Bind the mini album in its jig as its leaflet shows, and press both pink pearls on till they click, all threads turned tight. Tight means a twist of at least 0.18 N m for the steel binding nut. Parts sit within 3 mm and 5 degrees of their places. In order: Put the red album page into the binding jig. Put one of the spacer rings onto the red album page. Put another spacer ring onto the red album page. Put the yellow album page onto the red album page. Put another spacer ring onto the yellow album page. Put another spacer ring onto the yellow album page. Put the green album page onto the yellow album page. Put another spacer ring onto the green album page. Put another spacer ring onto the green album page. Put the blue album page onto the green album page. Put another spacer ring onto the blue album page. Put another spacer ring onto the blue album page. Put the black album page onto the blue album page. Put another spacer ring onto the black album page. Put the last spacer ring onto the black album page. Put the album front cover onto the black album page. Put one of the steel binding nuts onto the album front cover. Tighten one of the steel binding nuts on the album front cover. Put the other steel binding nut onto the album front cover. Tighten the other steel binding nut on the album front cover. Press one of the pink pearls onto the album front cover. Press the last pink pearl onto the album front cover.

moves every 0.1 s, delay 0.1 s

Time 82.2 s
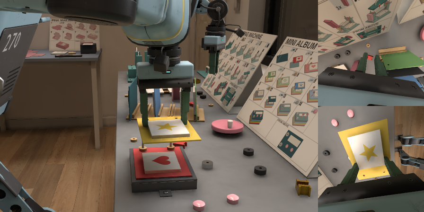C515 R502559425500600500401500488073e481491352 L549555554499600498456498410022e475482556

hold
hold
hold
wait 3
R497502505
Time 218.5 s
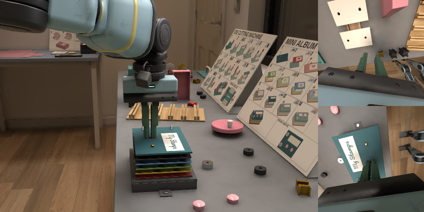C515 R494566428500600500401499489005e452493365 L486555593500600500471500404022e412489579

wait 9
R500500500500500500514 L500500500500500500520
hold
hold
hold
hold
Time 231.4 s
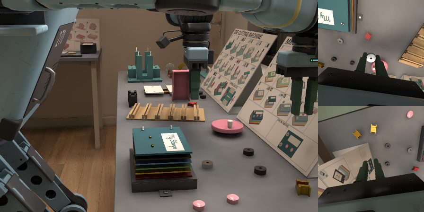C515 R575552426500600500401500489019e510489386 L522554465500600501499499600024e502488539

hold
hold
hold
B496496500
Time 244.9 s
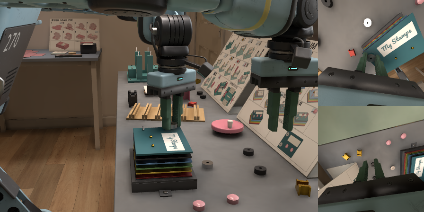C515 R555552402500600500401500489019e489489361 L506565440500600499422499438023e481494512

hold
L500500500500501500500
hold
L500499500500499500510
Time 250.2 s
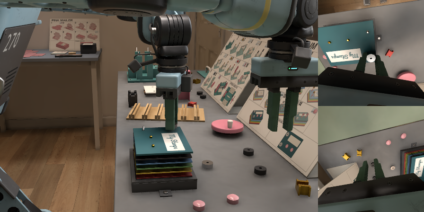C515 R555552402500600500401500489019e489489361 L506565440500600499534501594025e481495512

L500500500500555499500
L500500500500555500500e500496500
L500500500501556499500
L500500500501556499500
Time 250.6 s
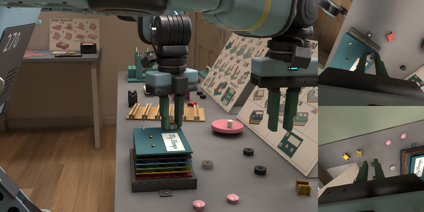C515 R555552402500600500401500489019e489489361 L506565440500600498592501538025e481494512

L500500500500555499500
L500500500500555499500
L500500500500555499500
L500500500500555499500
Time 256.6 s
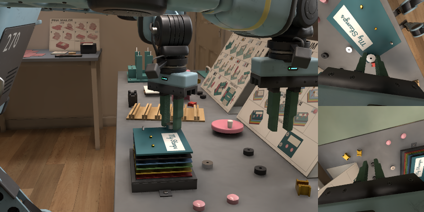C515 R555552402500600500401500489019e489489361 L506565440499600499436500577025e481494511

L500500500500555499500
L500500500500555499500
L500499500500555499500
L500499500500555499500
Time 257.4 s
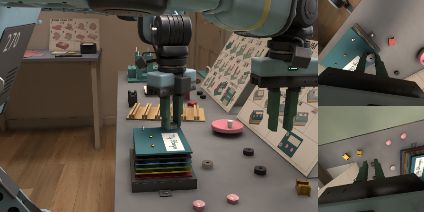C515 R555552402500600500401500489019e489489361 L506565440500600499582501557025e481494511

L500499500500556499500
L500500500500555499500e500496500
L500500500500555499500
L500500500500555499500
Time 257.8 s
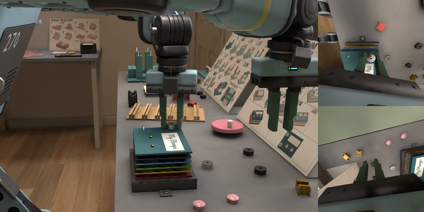C515 R555552402500600500401500489019e489489361 L506565440499600498597500477025e481494511

L500500500500555499500
L500500500500555499500
L500500500500555499500
L500500500499555499500
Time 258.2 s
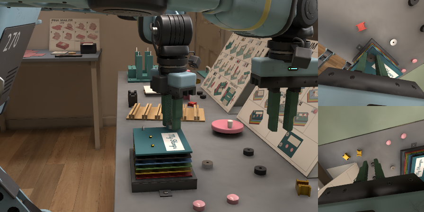C515 R555552402500600500401500489019e489489361 L506565440499600499548500412025e481494511

L500500500499555499500
L500499500499556499500
L500499500500555499500
L500499500500553499500
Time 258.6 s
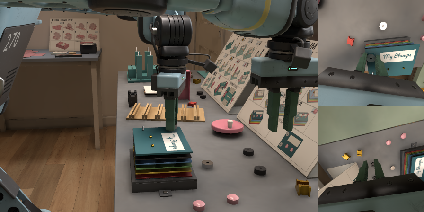C515 R555552402500600500401500489019e489489361 L506566440500600499467499406025e481494511

L500499500500546500500
L500499500500535500500
L500499500500519500500
hold
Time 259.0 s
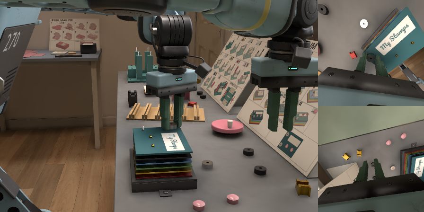C515 R555552402500600500401500489019e489489361 L506566440499600499415499447025e481494511

L500499500500501500500
hold
L500499500500499500510
L500499500500494500508
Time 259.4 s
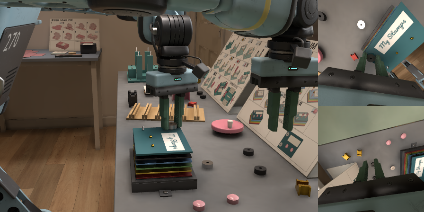C515 R555552402500600500401500489019e489489361 L506566440499600499412499452025e481494511

L500499500500487500500
L500500500500470500500
L500501500500453500500
L500501500500446500500e500497500
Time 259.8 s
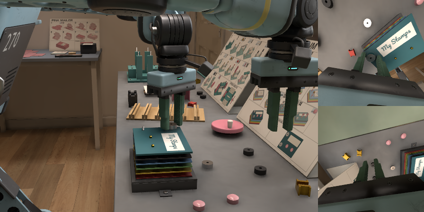C515 R555552402500600500401500489019e489489361 L506565440500600499433499426033e481494511

L500500500500445501500
L500499500500445501500
L500500500500445501500
L500500500500445500500
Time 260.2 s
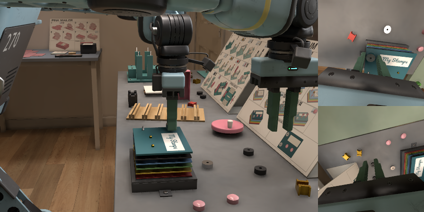C515 R555552402500600500401500489019e489489361 L506565440499600499510499400033e481494511

L499500500500445500500
L499500500500445500500
L500500500500445501500
L500500500500445501500e500497500
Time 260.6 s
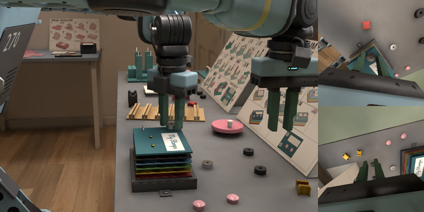C515 R555552402500600500401500489019e489489361 L506565440499600500580500440033e481494511

L500500500500445500500
L500500500500445500500
L500500500500445500500
L500500500500445501500
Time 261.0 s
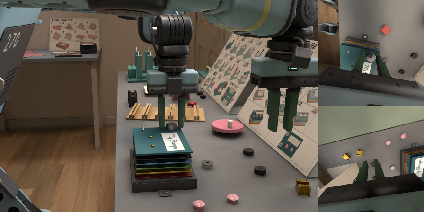C515 R555552402500600500401500489019e489489361 L506565440499600499598501519033e481493511

L500500500500445501500
L500500500500445500500
L500500500500445500500
L500500500500445501500
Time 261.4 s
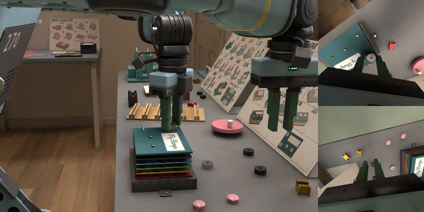C515 R555552402500600500401500489019e489489361 L506565440499600499552501586033e481494511

L500500500500445501500e500497500
L500500500500445501500
L500500500501445500500
L501500500501445500500
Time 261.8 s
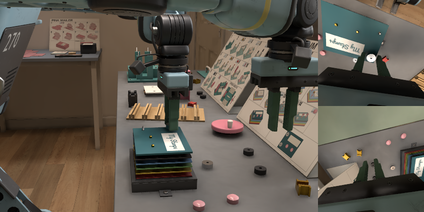C515 R555552402500600500401500489019e489489361 L506565440499600498471501596033e481493511

L500500500500447500500
L500500500500460501500
L500500500500476501500
L500500500500489500500
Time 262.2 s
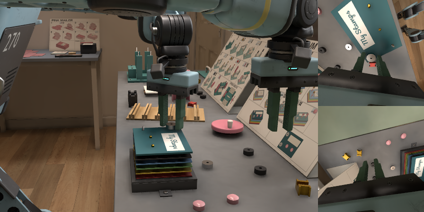C515 R555552402500600500401500489019e489489361 L506565440499600499418500557033e481493511

hold
hold
L500500500500506500467
L500500500500514500500
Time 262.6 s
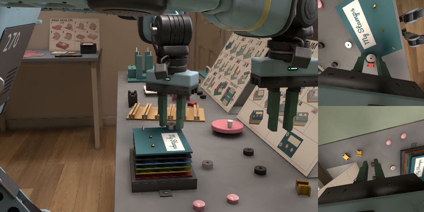C515 R555552402500600500401500489019e489489361 L506565440499600499415500553033e481493511

L500500500500531500500
L500500500500547499500
L500500500500554499500
L500500500500555500500
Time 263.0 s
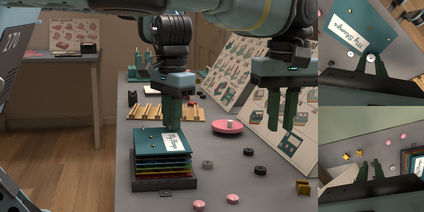C515 R555552402500600500401500489019e489489361 L506565440499600499454501589024e481494511

L500500500499555500500
L500500500499555499500
L500500500500555499500
L500500500500555499500
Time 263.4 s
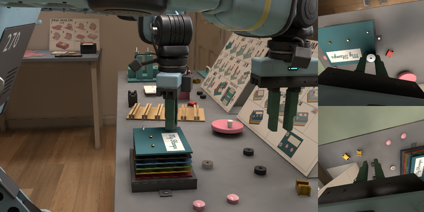C515 R555552402500600500401500489019e489489361 L506565440499600499535501594024e481494511

L500500500500555500500e500497500
L500500500500555500500
L500500499500555500500
L500500499499555499500
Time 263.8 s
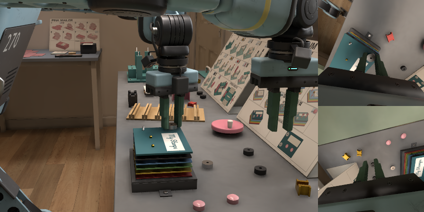C515 R555552402500600500401500489019e489489361 L506565440499600499593501538023e481493511

L500500500499555499500
L500500500500555499500
L500500500500556499500
L500500500500554499500
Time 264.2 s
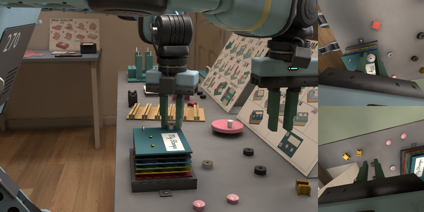C515 R555552402500600500401500489019e489489361 L506565440499600499590500457023e481494511

L500500500500543499500
L500500500500532499500
L500500500500527500500
L500500500500526500500
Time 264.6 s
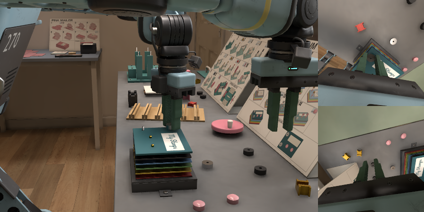C515 R555552402500600500401500489019e489489361 L506565440499600499549500413023e481494511

L500500500499527499500
L500500500499527499500
L500500500500526500500
L500500500500526500500
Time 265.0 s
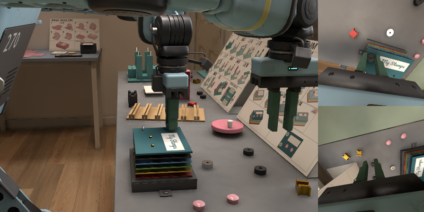C515 R555552402500600500401500489019e489489361 L506565440499600499511499401023e481494511

L500500500500526499500
L500500500500526499500
L500500500500527500500
L500499500500526500500
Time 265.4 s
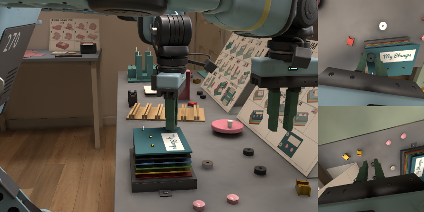C515 R555552402500600500401500489019e489489361 L506565440500600499472499404023e481494511

L500499500500519500500
L500500500500512500500
L500500501500509500500
L500499501500509500500
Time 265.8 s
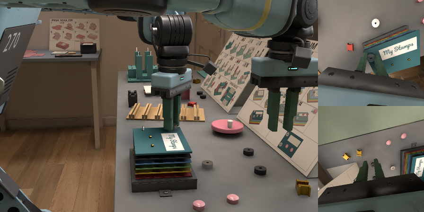C515 R555552402500600500401500489019e489489361 L506565440499600499449499414023e481494511

L500499501500509500500
L500499500500510500500
L500499500500510500500
L500499501500509500500
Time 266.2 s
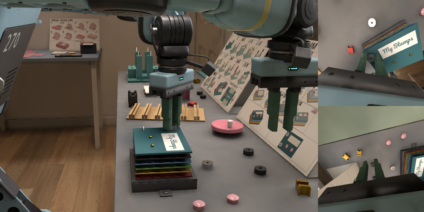C515 R555552402500600500401500489019e489489361 L506565440499600499437499422023e481494511

L500500500500499500500
hold
hold
hold
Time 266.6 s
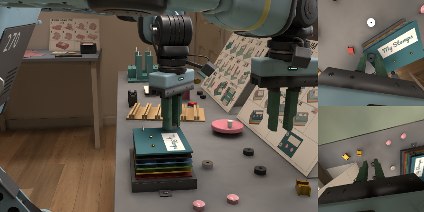C515 R555552402500600500401500489019e489489361 L506565440499600499436499423023e481495511

hold
L500500500500506500500
L500500500500512500500
L500500500500511500500
L500500500500507500500
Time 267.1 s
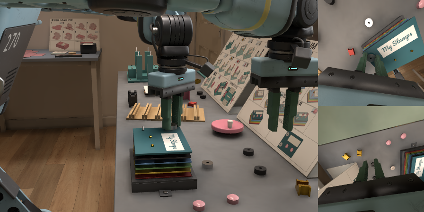C515 R555552402500600500401500489019e489489361 L506565440499600499429499429023e481495511

L500500500500504500500
hold
hold
R500500500500500500524 L500500500500501500519
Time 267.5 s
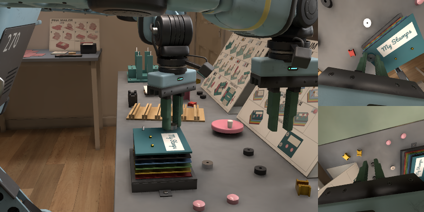C515 R555552402500600500401500489019e489489361 L506565440499600499426499432023e481495511

hold
hold
hold
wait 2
R499501501500499500500 L499492501
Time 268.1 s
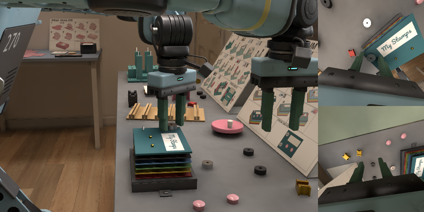C515 R555552402500600500401500489043e489489361 L506565440499600499426499433042e481495511

R497502503500496500500 L498478503
R492506507500490500500 L496474508
R486511513500481500500 L491483514
R481514518500475500500 L488493518
